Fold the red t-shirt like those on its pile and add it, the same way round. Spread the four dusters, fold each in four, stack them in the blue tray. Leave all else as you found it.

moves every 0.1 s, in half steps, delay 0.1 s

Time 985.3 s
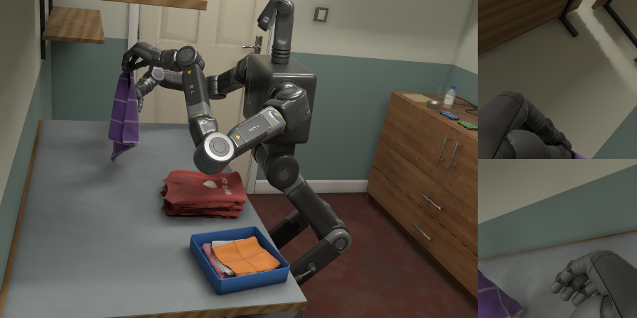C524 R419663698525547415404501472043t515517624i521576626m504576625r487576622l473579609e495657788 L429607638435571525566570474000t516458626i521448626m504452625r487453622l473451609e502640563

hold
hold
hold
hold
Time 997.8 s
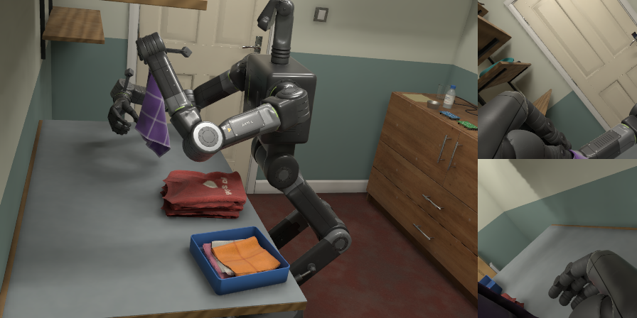C524 R431659651573532440437500422030t515524624i521569625m504569625r487570622l473572609e469666746 L445604652490580560512561421000t516458626i521448626m504452625r487453622l473451609e494635571

R515498486
R515498486
R514498488
R512498491
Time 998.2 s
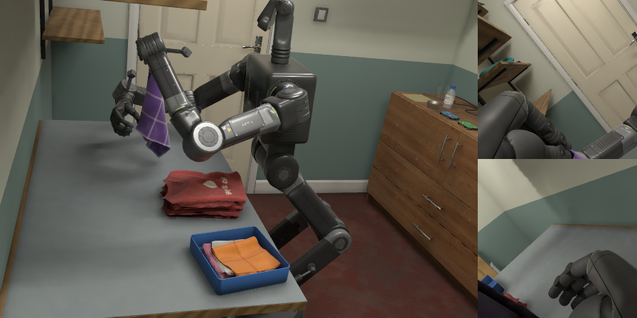C524 R434659648573532440437500422030t515524624i521569625m504569625r487570622l473572609e470667745 L445604652490580560512561421000t516458626i521448626m504452625r487453622l473451609e494635571

hold
hold
hold
hold
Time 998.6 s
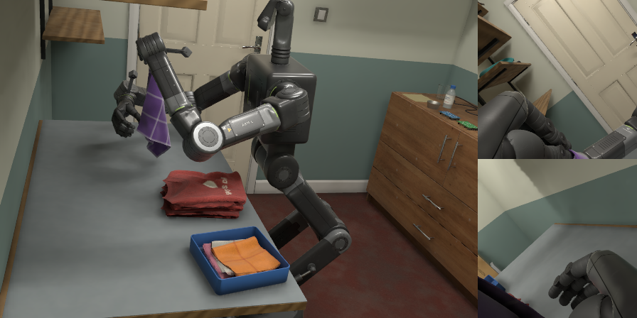C524 R435659647573532440437500422030t515524624i521569625m504569625r487570622l473572609e470667745 L445604652490580560512561421000t516458626i521448626m504452625r487453622l473451609e494635571

hold
hold
hold
hold
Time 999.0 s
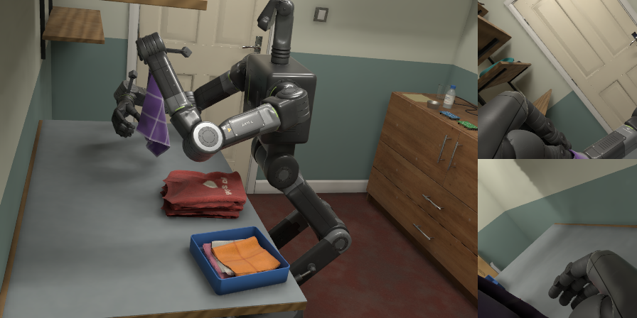C524 R435659647573532440437500422030t515524624i521569625m504569625r487570622l473572609e470667745 L445604652490580560512561421000t516458626i521448626m504452625r487453622l473451609e494635571

hold
hold
hold
hold
